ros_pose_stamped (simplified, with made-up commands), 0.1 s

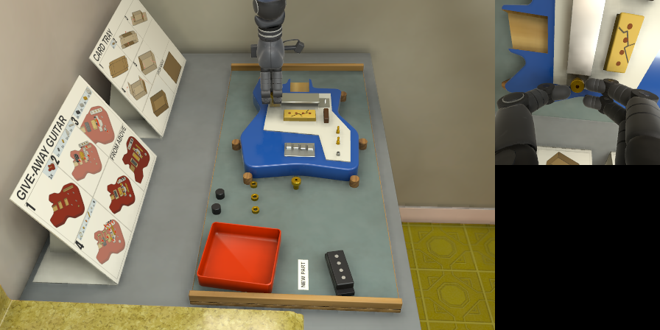R 889 -371 81, 0 0 -100, -35 94 0, 21, tips 0 -23 159, 15 21 160, -15 20 160. Base. Camera 490 762 911, 29 -68 -67, -93 -35 -5
pose: {position: {x: 0.8887, y: -0.3715, z: 0.0810}, orientation: {x: 0.176, y: -0.984, z: -0.002, w: 0.002}}
gripper: {position: 0.0209}
thumb: {thumb_x: 0.0000, thumb_y: -0.0227, thumb_z: 0.1588}
index: {index_x: 0.0152, index_y: 0.0211, index_z: 0.1601}
middle: {middle_x: -0.0152, middle_y: 0.0203, middle_z: 0.1596}
base: {forward: 0.0000, left: 0.0000, turn_left: 0.000}

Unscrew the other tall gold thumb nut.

pose: {position: {x: 0.8893, y: -0.3740, z: 0.0802}, orientation: {x: -0.037, y: -0.999, z: -0.003, w: 0.002}}
thumb: {thumb_x: 0.0000, thumb_y: -0.0230, thumb_z: 0.1588}
index: {index_x: 0.0152, index_y: 0.0212, index_z: 0.1597}
middle: {middle_x: -0.0152, middle_y: 0.0206, middle_z: 0.1597}
